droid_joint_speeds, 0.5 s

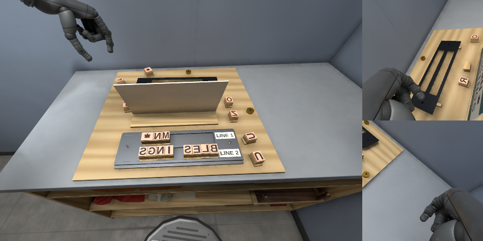R joints 140 85 -86 110 99 -95 19, 387 -401 1107, 0 0 -100, 99 17 0, 25, tips 15 19 124, 15 75 125, 7 43 74, -10 40 66, -22 39 59. L joints 131 61 -97 87 120 -76 -2, 508 277 1089, -13 -16 -98, -81 59 1, 28, tips 15 -17 124, 15 -77 125, 6 -43 74, -10 -40 66, -21 -39 59. Torso joints 194. Base. Head 7 42. Camera 147 10 1272, 63 9 -77, 12 -99 -2

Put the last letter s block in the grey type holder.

[0.00, 0.00, 0.00, 0.00, 0.00, 0.00, 0.00, 0.74, 0.000, 0.000, 0.000, 0.000, 0.000, 0.000, 0.000, 0.000, 0.000, 0.000, 0.000, 0.000, 0.000, 0.000, 0.000, -0.43, -0.70, 0.10, -0.73, 0.45, -0.09, -0.63, 0.71, 0.000, 0.000, 0.000, 0.000, 0.000, 0.000, 0.000, 0.000, 0.000, 0.000, 0.000, 0.000, 0.000, 0.000, 0.000, -0.001, 0.000, 0.000, 0.000, 0.00, 0.00]
